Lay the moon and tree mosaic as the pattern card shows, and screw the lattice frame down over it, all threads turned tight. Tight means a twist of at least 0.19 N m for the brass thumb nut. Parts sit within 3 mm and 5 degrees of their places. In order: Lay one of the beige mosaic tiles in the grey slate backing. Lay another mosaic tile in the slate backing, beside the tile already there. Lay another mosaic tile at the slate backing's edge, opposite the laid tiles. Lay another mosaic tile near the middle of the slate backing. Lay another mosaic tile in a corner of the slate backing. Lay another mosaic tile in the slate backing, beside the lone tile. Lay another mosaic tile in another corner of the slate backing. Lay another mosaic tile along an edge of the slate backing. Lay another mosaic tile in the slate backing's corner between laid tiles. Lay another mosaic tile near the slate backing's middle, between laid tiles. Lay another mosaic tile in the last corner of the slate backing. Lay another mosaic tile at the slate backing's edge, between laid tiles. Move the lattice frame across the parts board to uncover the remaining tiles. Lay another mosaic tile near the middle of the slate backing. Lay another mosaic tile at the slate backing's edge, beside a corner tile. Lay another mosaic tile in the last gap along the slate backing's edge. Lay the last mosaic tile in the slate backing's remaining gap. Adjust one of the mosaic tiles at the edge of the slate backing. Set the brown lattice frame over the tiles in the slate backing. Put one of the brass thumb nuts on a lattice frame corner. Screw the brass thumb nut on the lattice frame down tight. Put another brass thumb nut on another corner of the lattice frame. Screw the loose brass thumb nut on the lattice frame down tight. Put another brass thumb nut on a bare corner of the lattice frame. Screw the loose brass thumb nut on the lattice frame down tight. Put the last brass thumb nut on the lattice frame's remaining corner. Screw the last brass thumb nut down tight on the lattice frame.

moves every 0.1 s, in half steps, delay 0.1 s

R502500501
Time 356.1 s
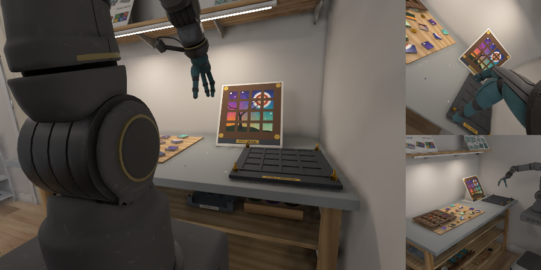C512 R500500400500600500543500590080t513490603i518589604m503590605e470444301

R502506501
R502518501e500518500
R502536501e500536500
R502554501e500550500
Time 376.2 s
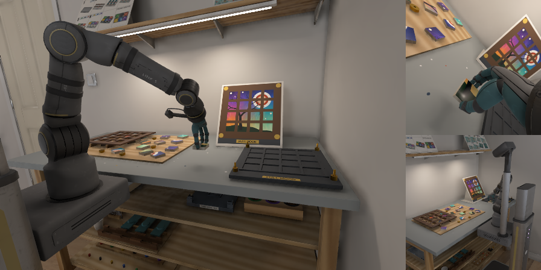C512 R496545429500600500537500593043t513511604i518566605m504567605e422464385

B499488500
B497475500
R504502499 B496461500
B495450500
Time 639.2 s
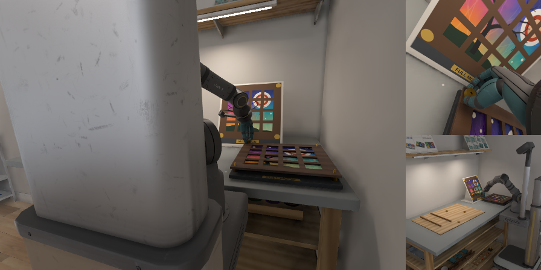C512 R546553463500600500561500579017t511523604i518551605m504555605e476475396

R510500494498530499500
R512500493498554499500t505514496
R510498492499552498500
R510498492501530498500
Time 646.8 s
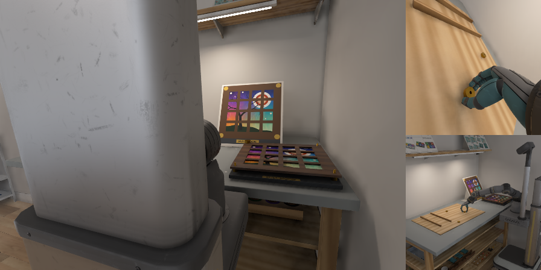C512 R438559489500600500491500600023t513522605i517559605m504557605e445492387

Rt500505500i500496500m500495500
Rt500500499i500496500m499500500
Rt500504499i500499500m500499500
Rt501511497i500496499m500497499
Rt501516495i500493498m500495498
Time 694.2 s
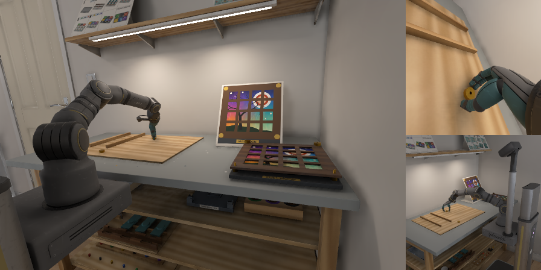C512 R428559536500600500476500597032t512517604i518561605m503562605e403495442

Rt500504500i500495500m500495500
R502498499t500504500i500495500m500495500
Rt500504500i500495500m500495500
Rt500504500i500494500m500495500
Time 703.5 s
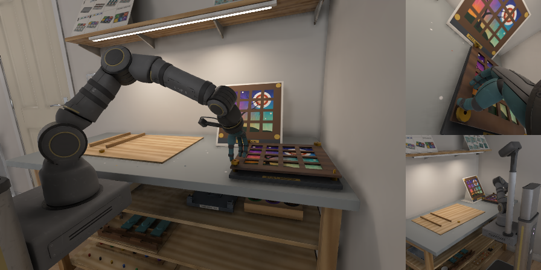C512 R528551409500600501562500578035t520517604i518565606m504565605e444477406

R507500473t489499500
R497500472t491495501
R490500475t493492501
R482500481t497489501
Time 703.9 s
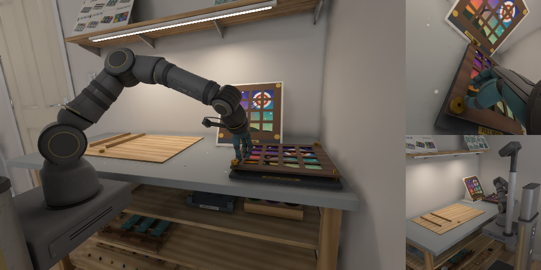C512 R529551404500600500562500578028t509524603i518565606m504565605e445477405

R476502489t500488501
R474502497t503488501
R476500506t505490501
R479500515t507494501
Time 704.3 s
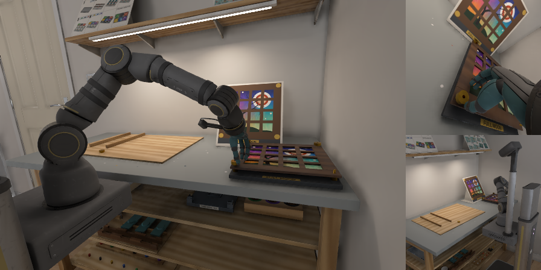C512 R525551402500600500562500578041t506512604i518565606m504565605e443475404

R486498521t506498501
R494500523t505501501
R504500524t502504500
R513500522t500505500
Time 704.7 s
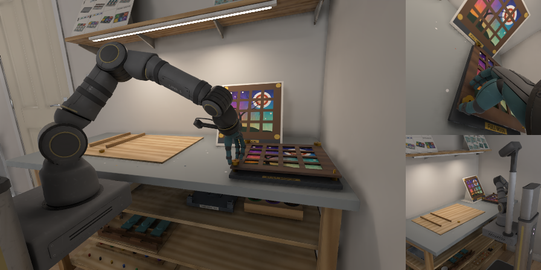C512 R523551406500600500562500578044t513508605i518565606m504565605e441474405

R518500517t499507500
R522500510t498507500
R526500503t497509499
R527500493t495509499
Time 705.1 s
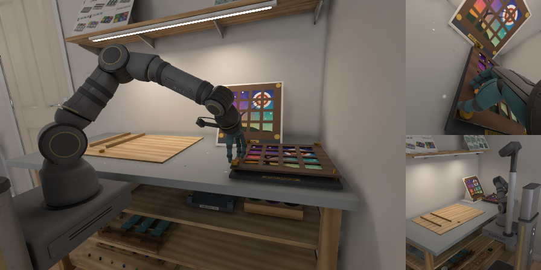C512 R526551409500600500562500578043t518509605i518565606m504565605e442476406

R523500483t492508499e518518501
R517500474t490504499
R508500471t489499500
R499500473t491495500
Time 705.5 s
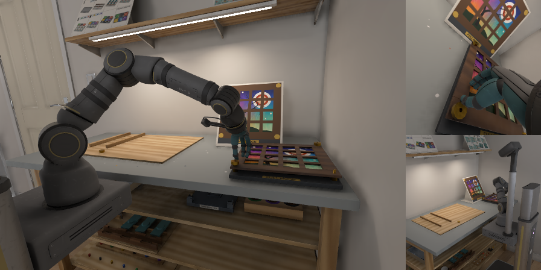C512 R529551407500600500562500578029t515523603i518565606m504565605e445478406

R490502475t493491501
R482500481t496489501
R476502487t500487501
R474502497t502488501
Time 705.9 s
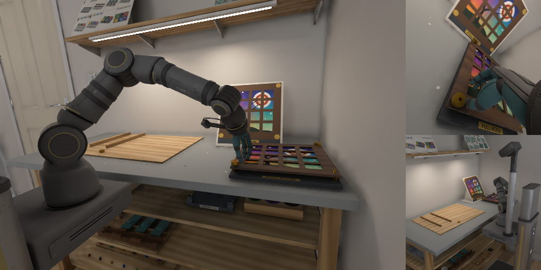C512 R528551403500600500562500578033t505519603i518565606m504565605e444477405

R476500506t505490501
R479500515t507495501
R486498521t505501501
R494500523t504504501
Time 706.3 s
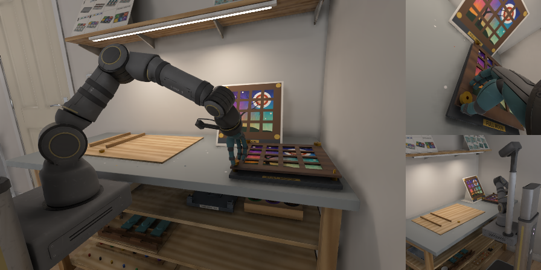C512 R524552404500600500562500578044t510508604i518565606m504565605e441475405

R504500524t502505500
R512500524t502506500
R518500517t501507500
R522500510t499508499
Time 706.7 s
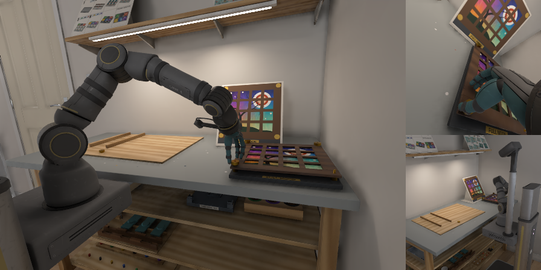C512 R524552408500600500562500578043t516509605i518565606m504565605e441475406

R525500500t497509499
R527500493t495508499
R525500484t492507499
R519500476
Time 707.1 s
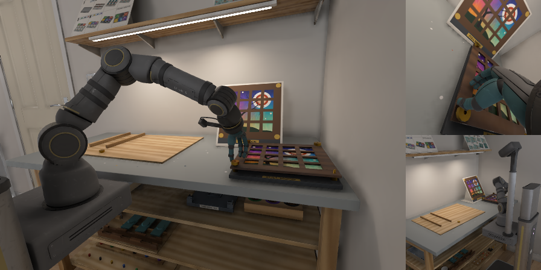C512 R528552408500600500562500578034t519518604i518565606m504565605e444478406

R507500473t491498500
R497502472t492495501
R488502474t494492501
R480502480t497489501
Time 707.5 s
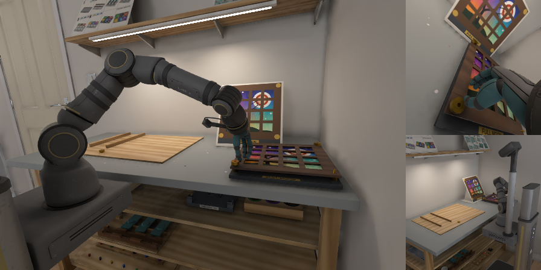C512 R529552404500600500562500578028t509524603i518565606m504565605e445478405

R476502487t500487501
R474502497t503488501
R475500508t505490501
R479500515t507495501
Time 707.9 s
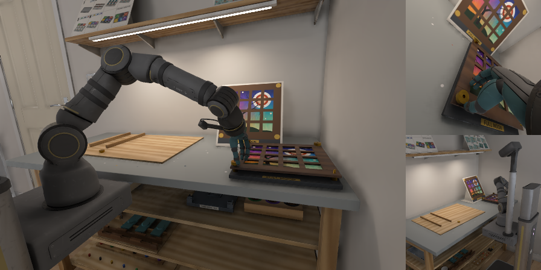C512 R525552402500600500562500578041t507511604i518565606m504565605e442475404

R489498520t506498501
R496500524t504502501e493498512
R504498524t501505500e498504514
R510500523t500506500
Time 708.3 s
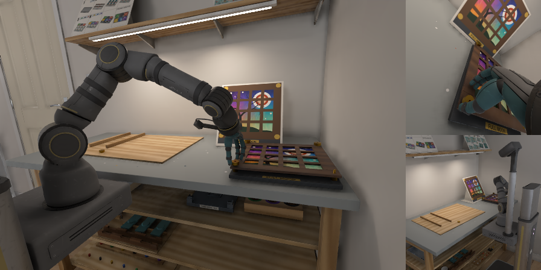C512 R523552406500600500562500578045t513508605i518565606m504565605e441474406

R518500517t499507500
R524500511t498508499
R527500501t497509499
R527500491t495508499
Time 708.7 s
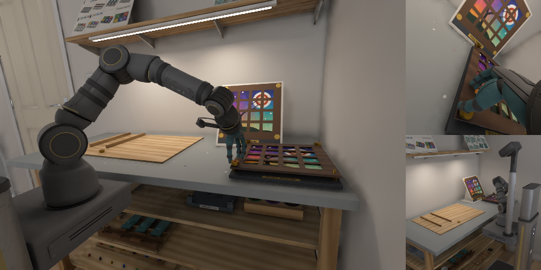C512 R526552409500600500562500578042t518510605i518565606m504565605e443477407

R523500483t492507499
R517500476t490503500
R507500473t490498500
R497500472t491494500
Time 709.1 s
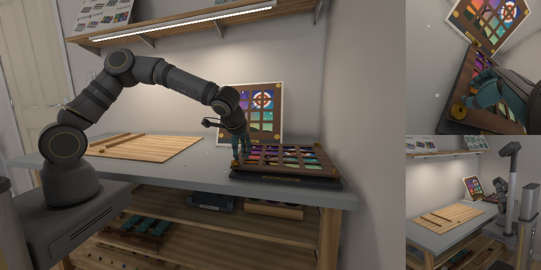C512 R529552407500600500562500578029t514523603i518565606m504565605e445478406

R490502475t494491501
R482502481t497489501
R476502487t500488501
R471502494t503489501
